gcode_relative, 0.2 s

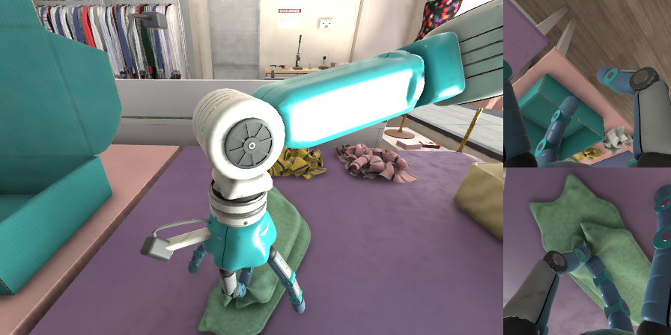R 338 -91 834, -1 0 -100, 73 -68 -1, 0, tips 0 -5 124, 77 0 122, 0 7 123, -76 0 122. L 267 266 1102, 1 1 -100, -94 33 -1, 30, tips 0 22 123, 95 0 110, 0 -21 123, -93 0 111. Base. Head -22 28. Camera 161 -34 1111, 82 -33 -47, -37 -93 0

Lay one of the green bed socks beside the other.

T1 G91 G1 X-4.9 Y6.4 Z-7.1 A0.0 B0.0 C0.0 S0.4
